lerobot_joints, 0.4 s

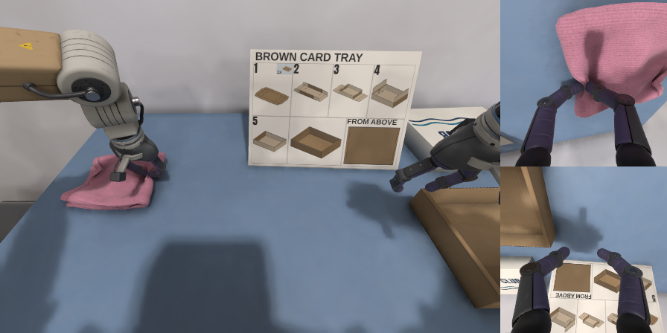R joints 146 47 -118 130 -75 19 78, 369 -300 941, 26 1 -97, -2 100 0, 43, tips 0 -30 146, 0 30 147. L joints 117 23 -119 92 -71 5 65, 496 261 836, 24 13 -96, 2 99 14, 0, tips 0 10 144, 0 -6 143. Torso joints 373. Base. Head 0 45. Camera 117 0 1244, 70 0 -71, 0 -100 0
{"right_j1.pos": 145.5, "right_j2.pos": 47.3, "right_j3.pos": -117.6, "right_j4.pos": 129.8, "right_j5.pos": -74.6, "right_j6.pos": 18.8, "right_j7.pos": 78.2, "right_grip.pos": 34, "right_thumb_x.pos": 0.0, "right_thumb_y.pos": -30.2, "right_thumb_z.pos": 146.5, "right_index_x.pos": 0.0, "right_index_y.pos": 29.6, "right_index_z.pos": 147.1, "left_j1.pos": 117.5, "left_j2.pos": 22.8, "left_j3.pos": -119.3, "left_j4.pos": 92.2, "left_j5.pos": -71.2, "left_j6.pos": 4.8, "left_j7.pos": 65.0, "left_grip.pos": 0, "left_thumb_x.pos": 0.0, "left_thumb_y.pos": 9.8, "left_thumb_z.pos": 143.7, "left_index_x.pos": 0.0, "left_index_y.pos": -6.4, "left_index_z.pos": 142.5, "t1.pos": 372.9, "forward.pos": 0.0, "left.pos": 0.0, "turn_left.pos": 0.0, "pan.pos": 0.1, "tilt.pos": 45.0}

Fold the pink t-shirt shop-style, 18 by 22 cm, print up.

{"right_j1.pos": 145.4, "right_j2.pos": 47.3, "right_j3.pos": -117.7, "right_j4.pos": 129.8, "right_j5.pos": -74.5, "right_j6.pos": 18.6, "right_j7.pos": 78.3, "right_grip.pos": 34, "right_thumb_x.pos": 0.0, "right_thumb_y.pos": -29.9, "right_thumb_z.pos": 146.4, "right_index_x.pos": 0.0, "right_index_y.pos": 29.2, "right_index_z.pos": 147.0, "left_j1.pos": 120.5, "left_j2.pos": 23.4, "left_j3.pos": -120.3, "left_j4.pos": 91.7, "left_j5.pos": -71.8, "left_j6.pos": 8.1, "left_j7.pos": 63.3, "left_grip.pos": 0, "left_thumb_x.pos": 0.0, "left_thumb_y.pos": -16.0, "left_thumb_z.pos": 128.2, "left_index_x.pos": 0.0, "left_index_y.pos": 27.5, "left_index_z.pos": 119.1, "t1.pos": 373.7, "forward.pos": 0.0, "left.pos": -0.2, "turn_left.pos": 0.0, "pan.pos": 0.1, "tilt.pos": 45.0}
